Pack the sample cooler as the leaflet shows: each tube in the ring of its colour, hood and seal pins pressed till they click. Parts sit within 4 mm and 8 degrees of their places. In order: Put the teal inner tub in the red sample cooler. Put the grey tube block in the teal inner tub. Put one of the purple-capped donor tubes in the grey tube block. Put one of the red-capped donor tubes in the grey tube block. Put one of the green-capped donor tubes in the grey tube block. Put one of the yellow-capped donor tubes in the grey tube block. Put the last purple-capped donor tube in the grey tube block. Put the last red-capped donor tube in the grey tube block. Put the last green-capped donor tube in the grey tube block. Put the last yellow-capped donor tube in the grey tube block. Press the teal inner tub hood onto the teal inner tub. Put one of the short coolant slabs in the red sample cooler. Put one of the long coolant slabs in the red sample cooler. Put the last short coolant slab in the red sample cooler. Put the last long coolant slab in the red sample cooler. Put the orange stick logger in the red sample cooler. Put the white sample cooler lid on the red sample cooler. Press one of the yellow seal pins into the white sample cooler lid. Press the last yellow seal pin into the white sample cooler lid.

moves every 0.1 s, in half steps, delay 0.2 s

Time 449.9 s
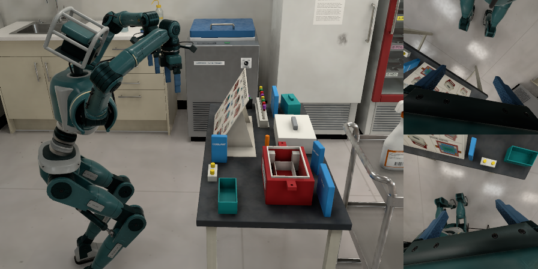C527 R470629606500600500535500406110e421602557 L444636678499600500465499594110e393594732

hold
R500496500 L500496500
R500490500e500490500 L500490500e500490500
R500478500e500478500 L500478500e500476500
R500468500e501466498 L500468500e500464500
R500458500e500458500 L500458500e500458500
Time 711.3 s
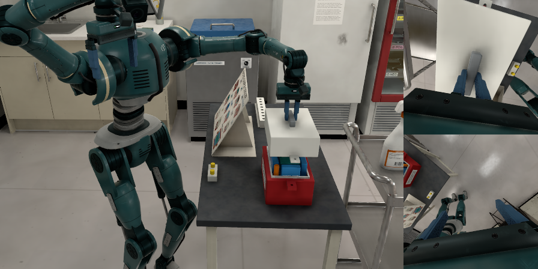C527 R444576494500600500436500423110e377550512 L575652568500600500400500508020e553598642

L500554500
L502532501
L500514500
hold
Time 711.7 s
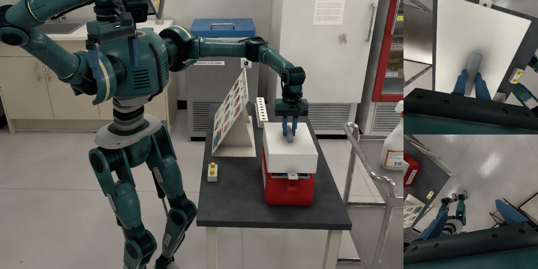C527 R444576494500600500436499423110e377550512 L574664565500600500400500508020e552604637

L499498502
hold
hold
hold
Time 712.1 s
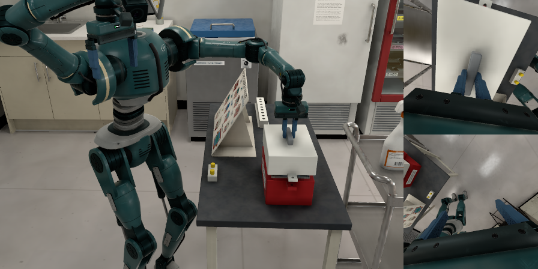C527 R444576494500600500436500423110e377550512 L574665565500600500400500508020e552605637

L506502492504500504500
L513508487507500508500
L510512489505500507500
L504512497
L495506506
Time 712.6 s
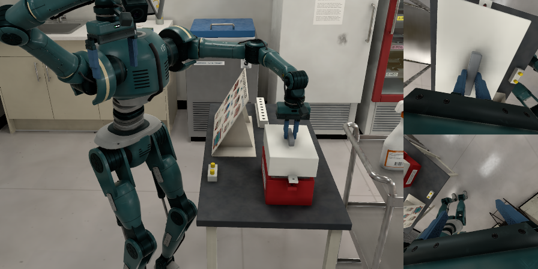C527 R444576494500600500436500423110e377550512 L575666563497600503400497508020e552605633

L489500512
L489498512
L494498508
L494504504499500497500
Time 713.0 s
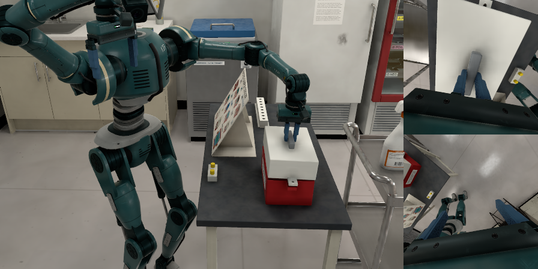C527 R444576494500600500436500423110e377550512 L575668564496600503400496508020e552606633

L494508504499500497500
L497510501499500497500
L501510498
L502506496500500500500
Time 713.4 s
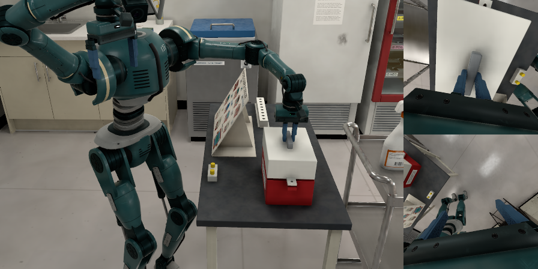C527 R444576494500600500436500423110e377550512 L574669565499600502400499508020e552607636

hold
hold
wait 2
L500502500500500500516
hold
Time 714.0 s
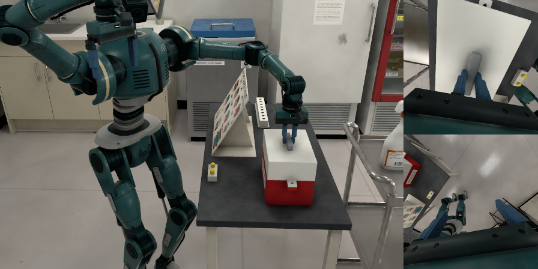C527 R444576494500600500436500423110e377550512 L574670564499600501400499508020e552607636

hold
hold
L499494502
L499482502
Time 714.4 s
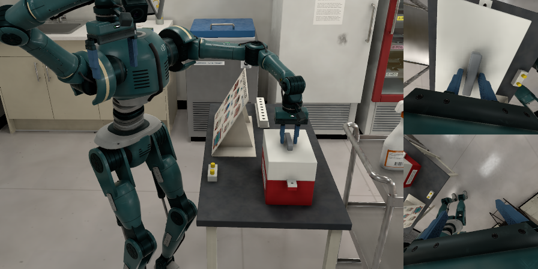C527 R444576494500600500436500423110e377550512 L574671564499600501400499508036e552607636

L500468500
L501456498
L500456500
L500462500
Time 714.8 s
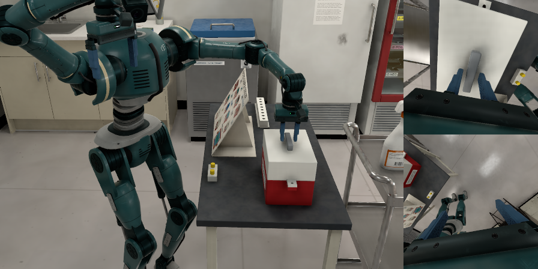C527 R444576494500600500436500423110e377550512 L574667565499600501400499508036e552606636

L500476500
hold
L500498500
hold
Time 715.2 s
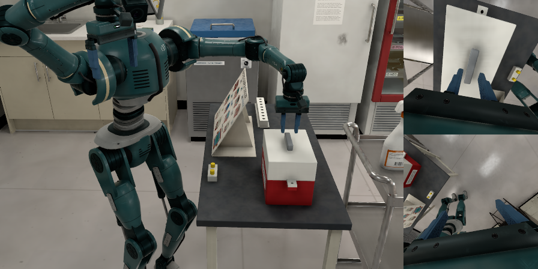C527 R444576494500600500436500423110e377550512 L574660565499600501400499508036e552603636

hold
B500499500
B501497501
B502494503
B504491505
B505488506
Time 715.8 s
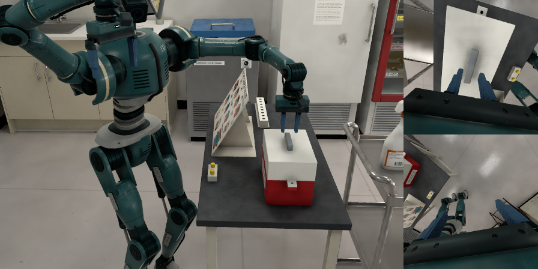C527 R444576494500600500436499423110e377550511 L574659564499600501400499508036e552603636

B506485507
B507482508
B508479510
B509476511
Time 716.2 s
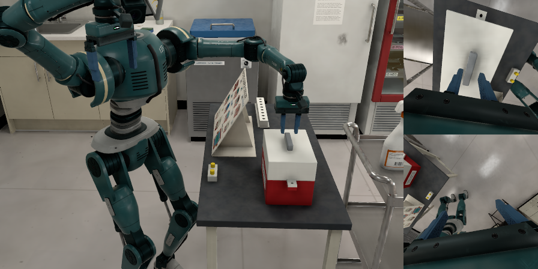C527 R444576489500600500438499422110e377550506 L573659562499600501400499507036e550603633

B510473512
B511471513
B511469515
B512468516
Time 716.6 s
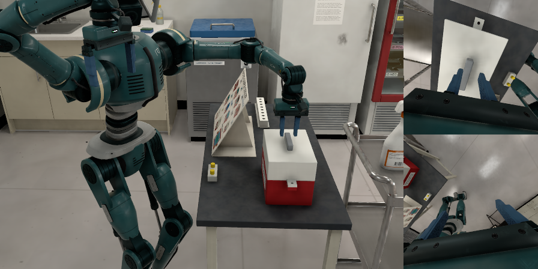C527 R445576480500600500440499420110e377550494 L571659556499600501400499503036e546603627

B513466516
B514464517
B515462518
B515461518
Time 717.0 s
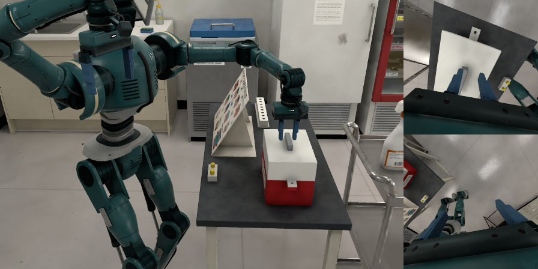C527 R446576467500600500444499417110e378550478 L569659549499600501400499499036e541603619

B515460518
B515460519
B516460519
B516459519
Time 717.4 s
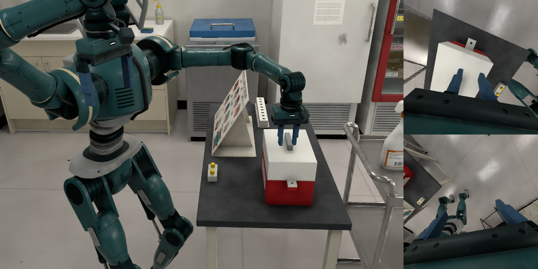C527 R449576451500600500448500414110e380550459 L567659540499600501400499494036e535603608

B516459519
B516459519
B515460519
B515461519
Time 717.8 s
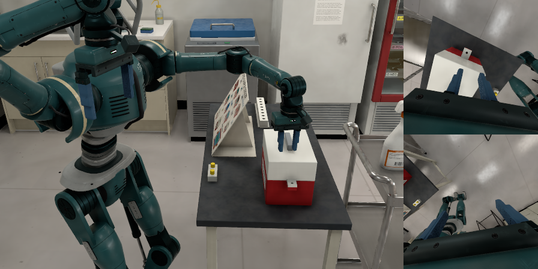C527 R452576435500600500453500412110e383550439 L566659530499600501401499488036e530603596

B515462518
B514463517
B513465517
B513466516
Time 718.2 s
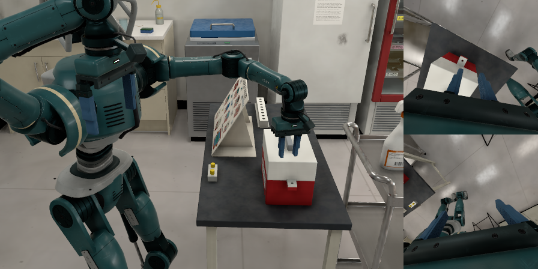C527 R457576420500600500458500409110e387550420 L565659521499600501401499483036e526603585

B513468515
B511470514
B510473513
B509475511
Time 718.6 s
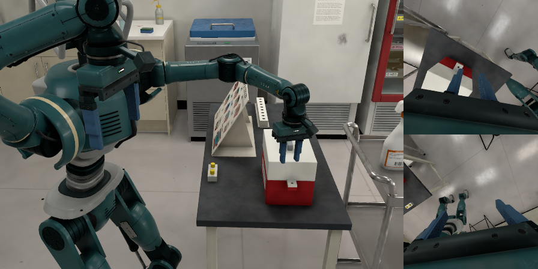C527 R461576406500600500462500407110e392550404 L564659513499600501402499478036e522603575

B509478510
B508481509
B506483508
B505486507
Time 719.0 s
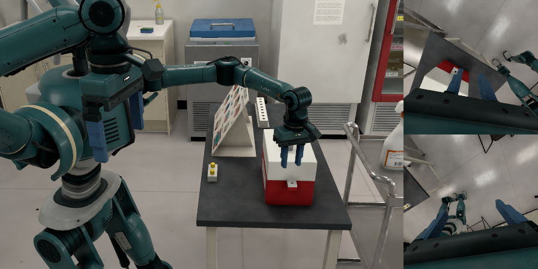C527 R464576397500600500466500406110e395550392 L564659506499600501403499475036e520603567

B504489505
B503493503
B501496502
hold
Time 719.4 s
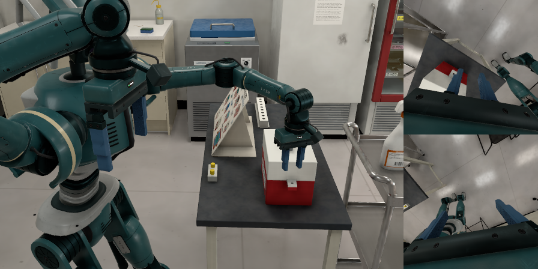C527 R467576391500600500467500405110e398550385 L564659503499600501404499473036e519603563

hold
hold
hold
hold
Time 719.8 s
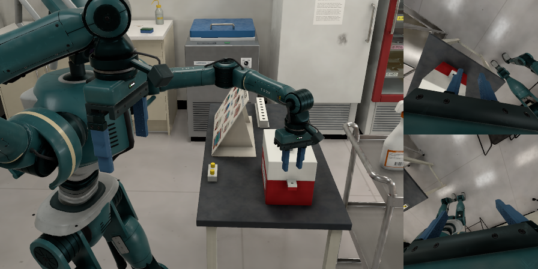C527 R467576391500600500468500405110e398550384 L564659503499600501404499473036e519603562

hold
L499482502
L494462508
L477448529500502500500
L460452552500504500500
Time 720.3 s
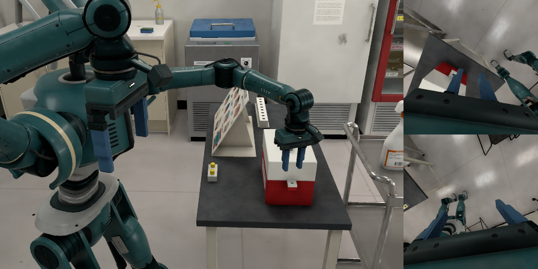C527 R467576391500600500468500405110e398550384 L564658503499600501404499473036e519602562

L451472567500506500500
L446502571500508500500
L445532573500510500500
L445550573500512500500
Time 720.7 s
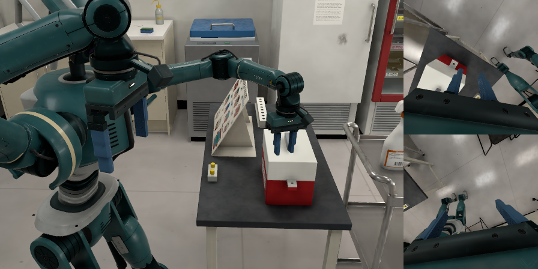C527 R467576391500600500468500405110e398550384 L557649512499600501403500475036e515598574

L444558575499512502500
L444560575501512503500
L444560575502512501500
L443560572500512500500
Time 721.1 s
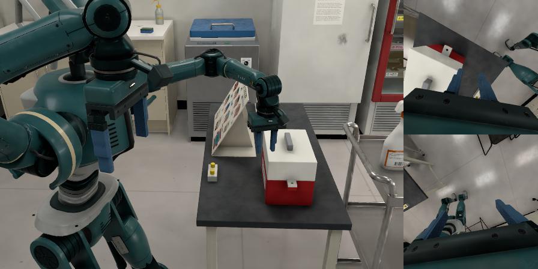C527 R467576391500600500468500405110e398550384 L546658527500600500401500483036e506603592

L442558574500512500500
L444558575500512500500
L444558575500512500500
L444558575500512500500
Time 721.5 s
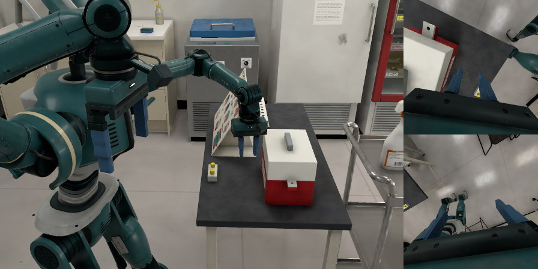C527 R467576391500600500468500405110e398550384 L534670543500600500400500492036e494606606

L445558573500512500500
L445558573500512500500
L444558575502512501500
L444558575502510501500
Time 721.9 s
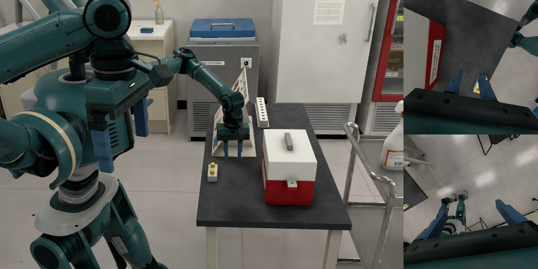C527 R467576391500600500468500405110e398550384 L523682558500600500400500500036e478607616

L447558570500508500500
L454554560500506500500
L469546543
L484536523
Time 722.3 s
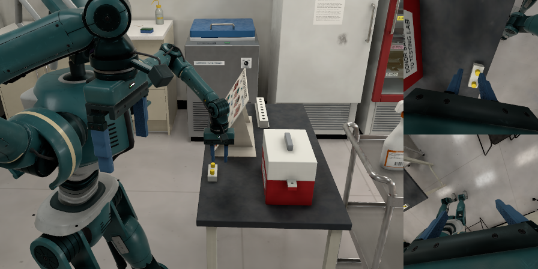C527 R467576391500600500468500405110e398550384 L511695573500600500400500508036e465604622

L494520508
hold
L500502500
hold
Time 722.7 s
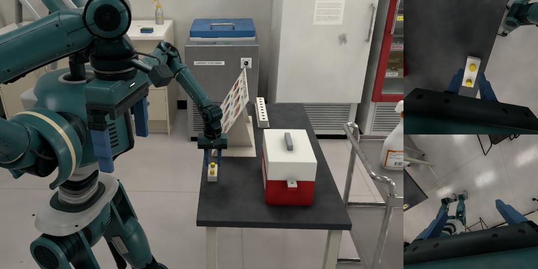C527 R467576391500600500468500405110e398550384 L507702579500600500400500509036e463604623

L500500500
hold
hold
hold
L496514496
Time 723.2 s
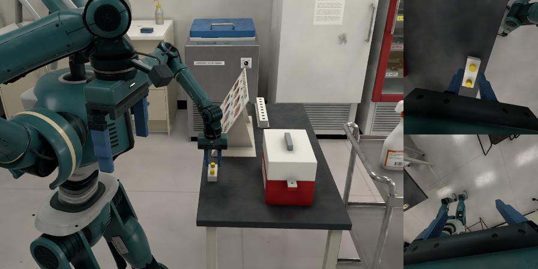C527 R467576391500600500468500405110e398550384 L507702579500600500400500509036e463604623

L493530492499500502500
L494536495
L499532497
L500520500
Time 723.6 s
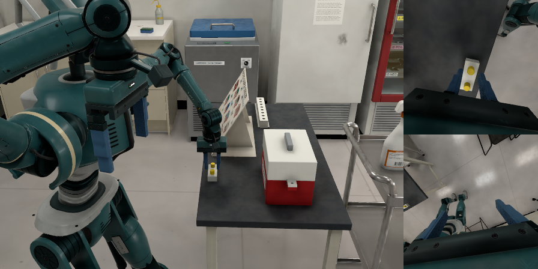C527 R467576391500600500468500405110e398550384 L506706578499600500400499509036e465604622

L500508500
hold
hold
hold
L500500500498500499464
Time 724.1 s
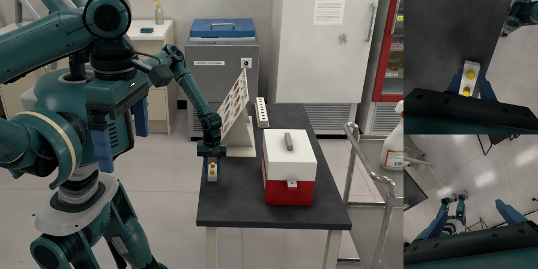C527 R467576391500600500468500405110e398550384 L506710578499600500400499509036e467606621

hold
L500500500500500500500
hold
hold
hold
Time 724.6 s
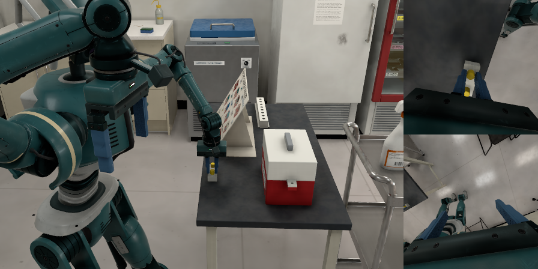C527 R467576391500600500468500405110e398550384 L506710578500600499400500509017e467606621

L500490500
L500472500
L503452499
Re500500500 L508438493e469492509
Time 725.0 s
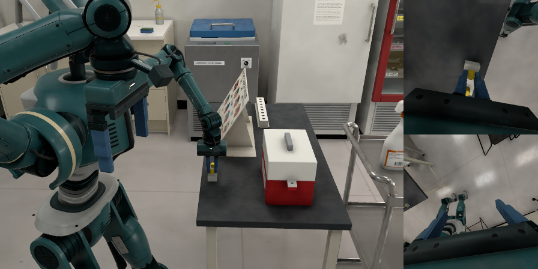C527 R467576391500600500468500405110e398550384 L506708578500600499400500509016e467606621

L523432480
L546432463
L561434450
L570434446
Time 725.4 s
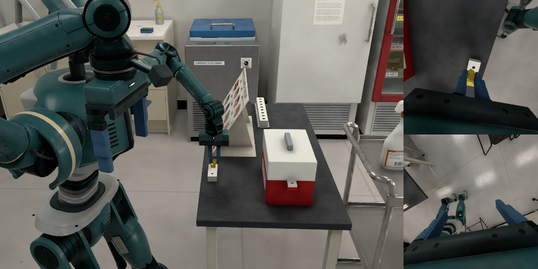C527 R467576391500600500468500405110e398550384 L509695576500600499400500509016e462604623

L571432444
L571432444
L571434444
L571434444
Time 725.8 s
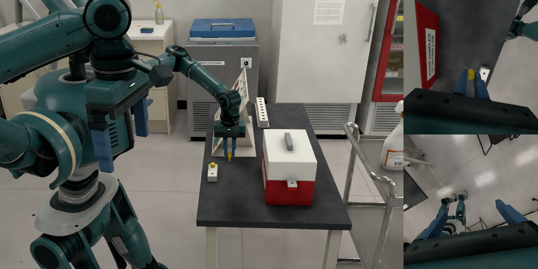C527 R467576391500600500468500405110e398550384 L523681564499600500400500509016e473606619

L570434446e568490458
L570434446e568484454
L574440443
L575452440
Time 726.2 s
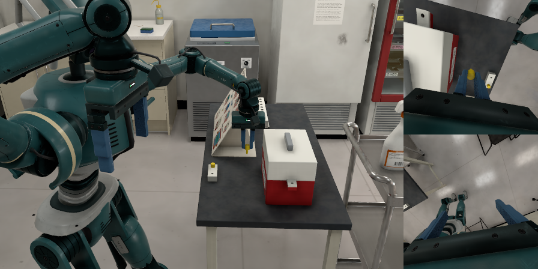C527 R467576391500600500468499405110e398550384 L538667553499600500400499509016e487606611

L582464436
L584476435498498499500
L584492435
L582514436
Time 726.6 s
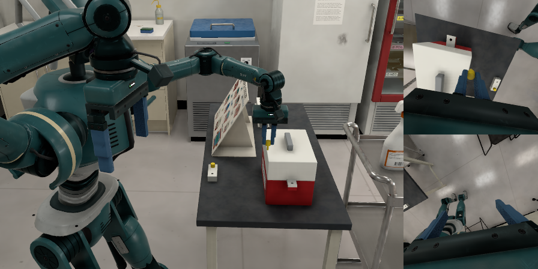C527 R467576391500600500468499405110e398550384 L554658540499600500400499509016e502603598

L566538448
L543560468
L520574488
L507578499
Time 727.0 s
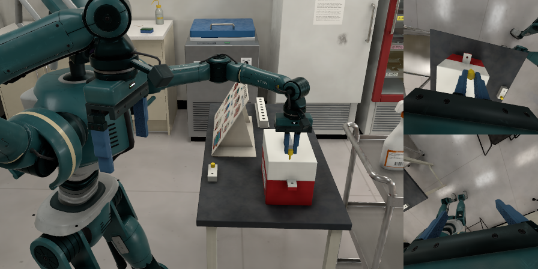C527 R467576390500600500468500405110e398550384 L569662528499600500400499508016e513604580

L501570503
L500556500
L500536500e504508493
L500516500
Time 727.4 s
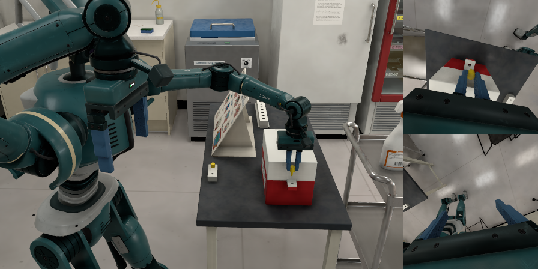C527 R467576391500600500468500405110e398550384 L571677527500600499400500508016e514610576

hold
hold
hold
hold
L504512502504500502500
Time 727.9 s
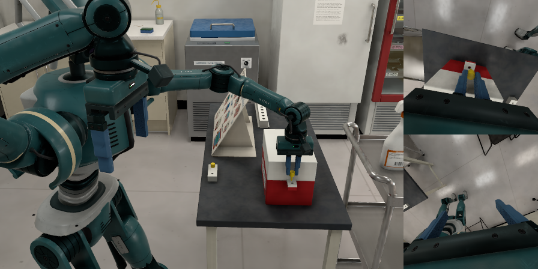C527 R467576391500600500468500405110e398550384 L571680527500600499400500508016e514611576

L506520501
L504526500503502504500
L503520499
L500514500500500500500
hold
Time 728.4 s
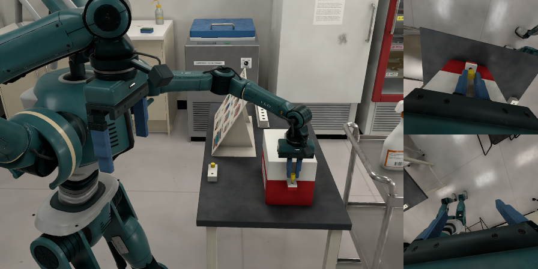C527 R467576391500600500468500405110e398550384 L572683527498600501400498509016e515613573

hold
hold
L500514500
L500522500
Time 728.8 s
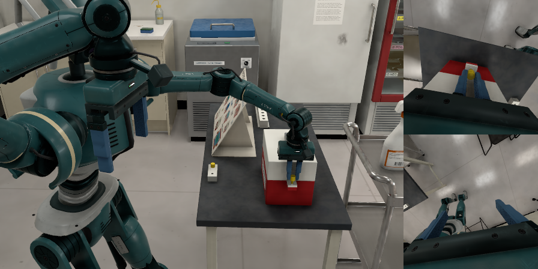C527 R467576391500600500468500405110e398550384 L572684527499600501400498509016e515613573

L500530500
L500528500
L500534500
L500540500
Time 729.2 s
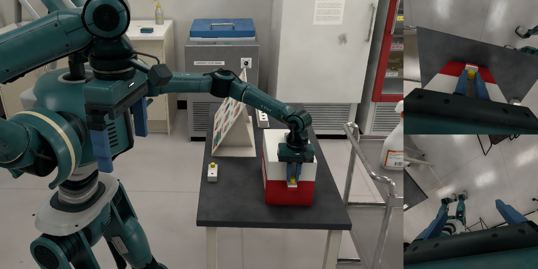C527 R467576391500600500468500405110e398550384 L572686527499600501400498509016e515614572

L500532500
hold
L500532500
hold
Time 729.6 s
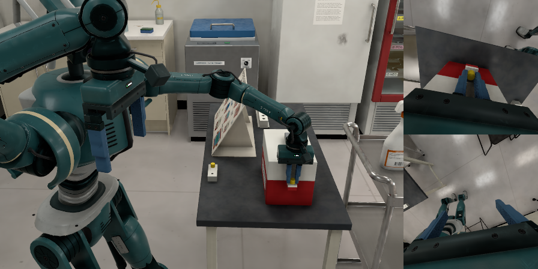C527 R466576391500600500468500405110e398550384 L572688527499600501400499508016e515615572

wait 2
L500520500
L500512500
L500504500
L500498500
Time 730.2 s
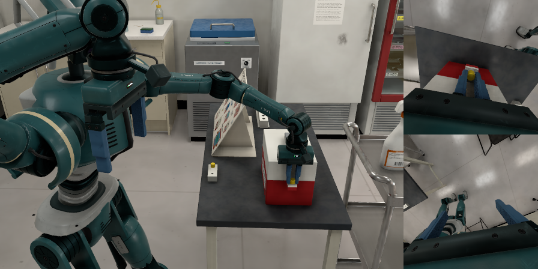C527 R467576391500600500468500405110e398550384 L572688527499600501400499508016e515616572

L500496500
hold
hold
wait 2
L500496500500500500513
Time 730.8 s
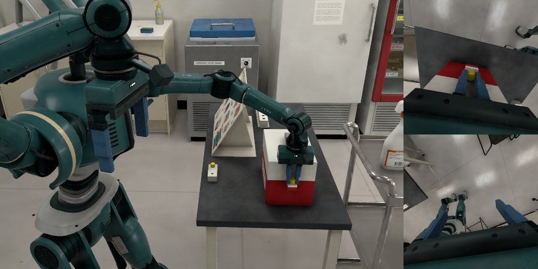C527 R467576391500600500468500405110e398550384 L572688527498600501400498509016e515615572

hold
hold
hold
L500490500
L500470500
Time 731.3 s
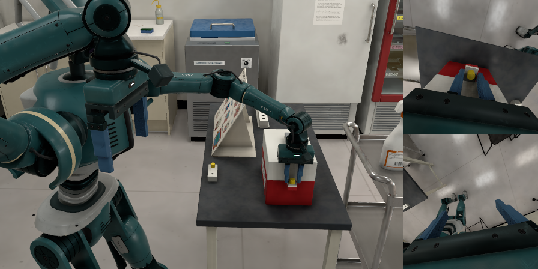C527 R467576391500600500468500405110e398550384 L572688527498600501400498509029e515615572

L500444500
L498422499
L496410503500500500505
L490408506
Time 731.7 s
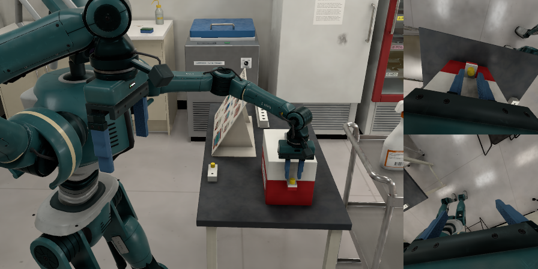C527 R467576391500600500468500405110e398550384 L572682527499600501400498509029e515612573

L474422525500494500500
L451442547500484500500
L437468562500474500500
L437492562500466500500
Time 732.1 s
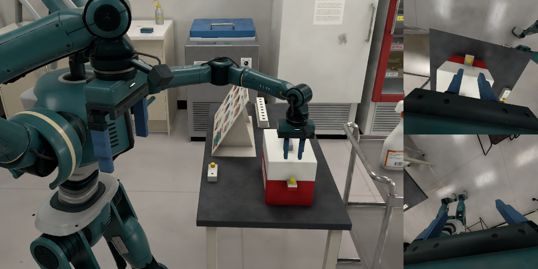C527 R467576390500600500468500405110e398550384 L569663529499600501400499507034e513605579

L439512559499460502500
L441520555499460502500
L441522555500460500500
L443522556500460500500
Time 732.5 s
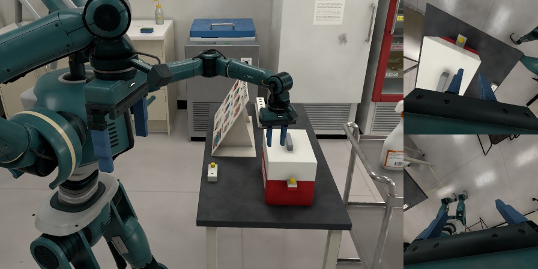C527 R467576391500600500468500405110e398550384 L557660542499600501401499485034e504604595

L442526558500460500500
L442530558500462500500
L443540556500462500500
L443548556500460500500
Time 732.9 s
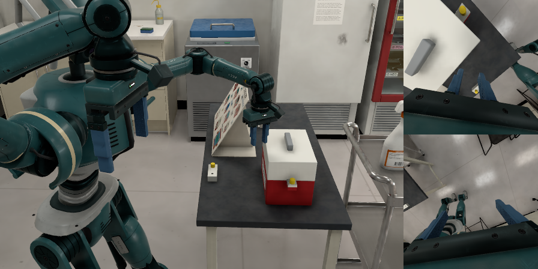C527 R467576391500600500468500405110e398550384 L545665553500600500410500457034e492605607

L443554556500460500500
L442554558500462500500
L442554558500462500500
L443554556500460500500
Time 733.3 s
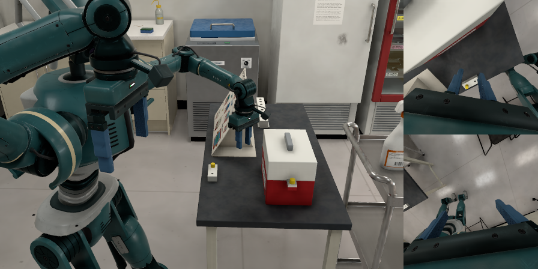C527 R467576391500600500468500405110e398550384 L533674565500600500426500433034e478606616

L443556556500460500500
L442556558500462500500e442494518
Re503504504 L441556560500466500500e441494515
L439558559500474500500e446490513
